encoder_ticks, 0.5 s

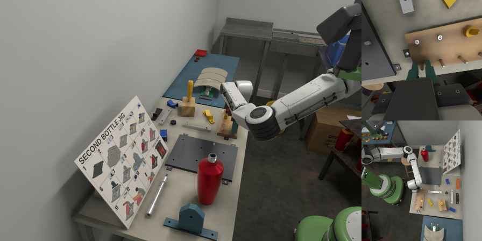R joints -38 61 102 103 -59 -86 -68, 695 -145 43, 0 0 -100, -1 -100 -1, 22. Torso joints 496. Base. Camera 687 931 797, 21 -80 -57, -96 -29 4
1613,2744,3210,3216,1378,1070,1271,22,496,0,0,2048

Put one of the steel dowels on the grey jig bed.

1608,2743,3210,3220,1379,1073,1273,0,496,0,0,2048
